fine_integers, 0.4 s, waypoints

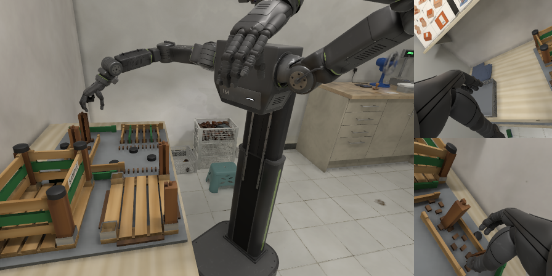R 463 -533 211, 0 1 -100, 98 -21 -1, 50, tips 12 8 105, 20 71 105, 6 71 106, -8 34 55, -18 33 50. L 491 287 500, 0 0 -100, -100 0 0, 81, tips 13 10 103, 18 -89 104, 3 -90 105, -11 -90 102, -24 -88 86. Base. Camera 813 531 570, -64 -64 -42, -72 69 7
46313,-53317,21051,-24413,-19649,-16,4975,1226,832,10455,2001,7061,10526,567,7071,10570,-813,3369,5531,-1759,3254,4954,49053,28698,49957,22213,-22202,-21,8060,1261,1034,10330,1775,-8904,10426,338,-8953,10525,-1056,-9012,10210,-2367,-8787,8574,0,0,0

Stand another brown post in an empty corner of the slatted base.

48316,-62617,19314,-26989,-15978,5,4986,1231,815,10454,2000,7078,10527,564,7088,10573,-821,3414,5448,-1819,3261,4887,49065,28689,49962,22209,-22203,-16,8060,1261,1034,10330,1775,-8904,10425,338,-8953,10525,-1056,-9012,10210,-2367,-8787,8574,11,-5,4
